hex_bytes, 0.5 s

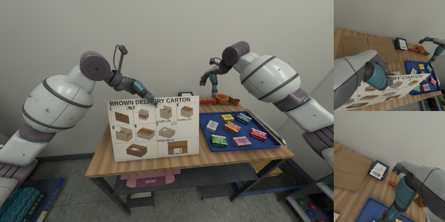R 255 330 639, -7 99 -9, -10 8 99, 119, tips 21 -32 141, 30 148 141, 6 149 141. L -60 279 432, 77 58 -25, 9 -49 -87, 0, tips 20 -47 153, 25 -64 154, 6 -65 153. Base. Camera 535, 0 61 79, 100 0 0

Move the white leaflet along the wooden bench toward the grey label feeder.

80080080080080080000080080080080080080080080080082B81F7DC800800800FF7800800800800800800800800800800800800
